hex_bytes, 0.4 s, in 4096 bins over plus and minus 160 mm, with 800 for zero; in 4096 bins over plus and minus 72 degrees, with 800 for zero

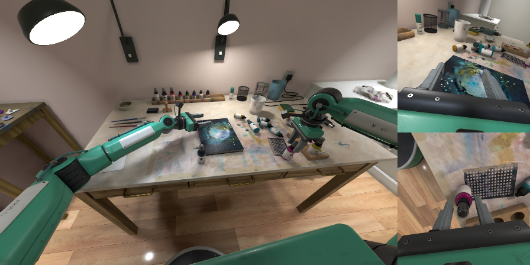R 406 413 391, 0 100 0, 7 0 100, 42. L 33 409 577, 88 17 45, 46 -2 -89, 72. Base. Camera 498, 0 66 75, 100 0 0

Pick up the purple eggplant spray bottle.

7FF80080D8008008009DD800800800800800800594800800800
